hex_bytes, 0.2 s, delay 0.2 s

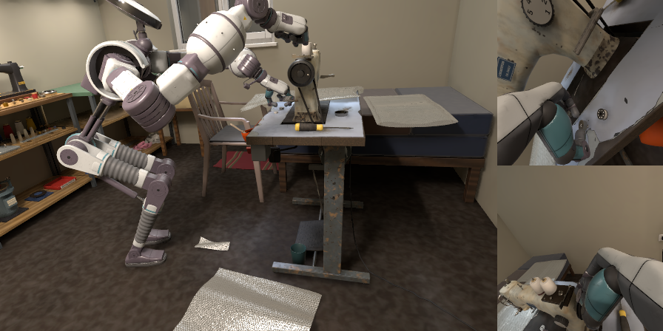R 167 60 1269, 17 65 74, 97 0 -23, 0, tips 30 54 100, 26 60 154, 8 55 93. L 131 352 1559, 16 89 42, -96 3 29, 16, tips 24 -32 133, 25 -84 135, 9 -54 93. Base. Camera 1132, -3 39 92, 100 8 0

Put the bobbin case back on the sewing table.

800800800800800800FFF80080080080080080080080080080C7FF7FC7FD9A77F0DD3800800800800800800800800800800800800
